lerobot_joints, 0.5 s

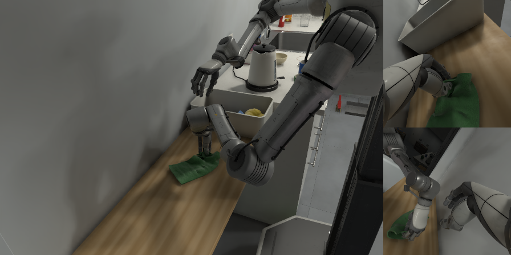R joints 61 57 -92 114 -5 -6 73, 543 -14 276, 14 40 -90, 31 85 43, 39, tips 14 23 134, 25 78 136, 6 79 135, -11 79 131. L joints 25 27 -52 99 47 -65 -22, 514 66 33, -3 14 -99, -22 96 15, 0, tips 18 -48 131, 25 -62 135, 6 -64 135, -12 -58 132. Torso joints 919. Camera 139 1014 818, 35 -77 -54, -92 -38 -6
{"right_j1.pos": 61.3, "right_j2.pos": 56.6, "right_j3.pos": -92.2, "right_j4.pos": 114.1, "right_j5.pos": -5.1, "right_j6.pos": -5.8, "right_j7.pos": 73.0, "right_grip.pos": 38, "right_thumb_x.pos": 14.0, "right_thumb_y.pos": 23.0, "right_thumb_z.pos": 134.3, "right_index_x.pos": 24.7, "right_index_y.pos": 78.3, "right_index_z.pos": 135.7, "right_middle_x.pos": 6.3, "right_middle_y.pos": 78.9, "right_middle_z.pos": 135.3, "right_ring_x.pos": -11.3, "right_ring_y.pos": 79.2, "right_ring_z.pos": 131.1, "left_j1.pos": 25.0, "left_j2.pos": 27.0, "left_j3.pos": -51.5, "left_j4.pos": 99.1, "left_j5.pos": 46.6, "left_j6.pos": -65.2, "left_j7.pos": -22.3, "left_grip.pos": 0, "left_thumb_x.pos": 18.4, "left_thumb_y.pos": -47.8, "left_thumb_z.pos": 130.7, "left_index_x.pos": 25.2, "left_index_y.pos": -62.2, "left_index_z.pos": 134.7, "left_middle_x.pos": 6.2, "left_middle_y.pos": -64.2, "left_middle_z.pos": 134.9, "left_ring_x.pos": -11.6, "left_ring_y.pos": -58.3, "left_ring_z.pos": 131.8, "t1.pos": 918.7}

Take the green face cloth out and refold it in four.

{"right_j1.pos": 61.3, "right_j2.pos": 56.6, "right_j3.pos": -92.2, "right_j4.pos": 114.1, "right_j5.pos": -5.1, "right_j6.pos": -5.8, "right_j7.pos": 73.0, "right_grip.pos": 38, "right_thumb_x.pos": 14.2, "right_thumb_y.pos": 23.0, "right_thumb_z.pos": 134.3, "right_index_x.pos": 24.7, "right_index_y.pos": 77.9, "right_index_z.pos": 135.2, "right_middle_x.pos": 6.3, "right_middle_y.pos": 79.4, "right_middle_z.pos": 135.5, "right_ring_x.pos": -11.3, "right_ring_y.pos": 79.6, "right_ring_z.pos": 131.1, "left_j1.pos": 25.7, "left_j2.pos": 28.6, "left_j3.pos": -50.5, "left_j4.pos": 102.9, "left_j5.pos": 47.5, "left_j6.pos": -67.9, "left_j7.pos": -20.5, "left_grip.pos": 0, "left_thumb_x.pos": 20.4, "left_thumb_y.pos": -69.8, "left_thumb_z.pos": 119.6, "left_index_x.pos": 22.3, "left_index_y.pos": -45.5, "left_index_z.pos": 127.7, "left_middle_x.pos": 6.0, "left_middle_y.pos": -54.2, "left_middle_z.pos": 130.5, "left_ring_x.pos": -11.6, "left_ring_y.pos": -57.9, "left_ring_z.pos": 131.7, "t1.pos": 918.7}
